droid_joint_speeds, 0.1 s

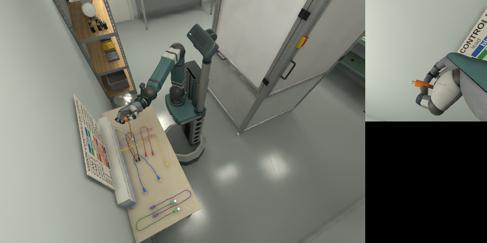R joints -42 -10 111 -20 110, 459 396 678, 18 93 33, 98 -13 -17, 2, tips 18 34 107, 19 57 108, 6 45 63. Torso joints 621. Base. Camera 402 843 1283, -23 -49 -84, -91 41 1

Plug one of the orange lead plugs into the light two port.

[-0.02, -0.03, 0.02, 0.00, -0.01, 1.00, 0.000, 0.000, 0.000, 0.000, 0.000, 0.000, 0.000, 0.000, 0.000, 0.000, -0.247, 0.000, 0.00]
